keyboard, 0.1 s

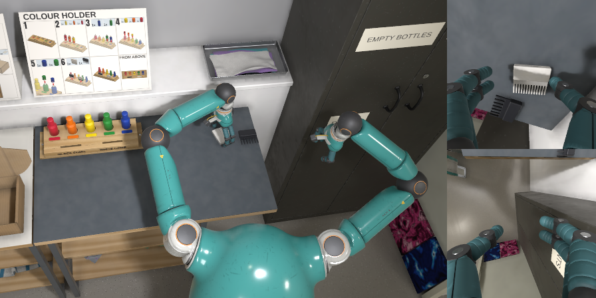R 484 1304 898, -6 97 25, -19 -25 95, 53, tips 0 -36 145, 12 34 147, -12 34 147. L 152 1471 1054, 4 100 -2, -51 3 86, 83, tips 0 50 146, 12 -50 147, -12 -49 147. Base. Camera 1526, 9 83 55, 99 -11 0

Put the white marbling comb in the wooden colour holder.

L> a1 f4 w4
